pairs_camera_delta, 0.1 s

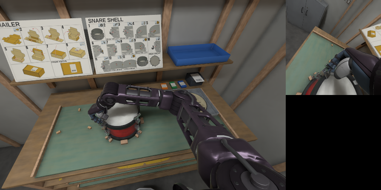R -203 121 552, 5 73 68, -98 -9 16, 4, tips 12 27 104, 19 45 105, 6 44 105, -9 36 47, -18 35 43. Base. Head -22 46. Camera 707, 0 -69 -72

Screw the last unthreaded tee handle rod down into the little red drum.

position x=+0 y=+2 z=+1 rotation rx=+0.0 ry=+0.0 rz=+0.0 grip=-4 thumb thumb_x=+0 thumb_y=+9 thumb_z=-3 index index_x=+0 index_y=-2 index_z=-1 middle middle_x=-1 middle_y=-6 middle_z=-3 ring ring_x=+0 ring_y=+0 ring_z=+0 little little_x=+0 little_y=+0 little_z=+0 | base forward=+0 left=+0 turn_left=+0.0 | head pan=+0.1 tilt=+0.0
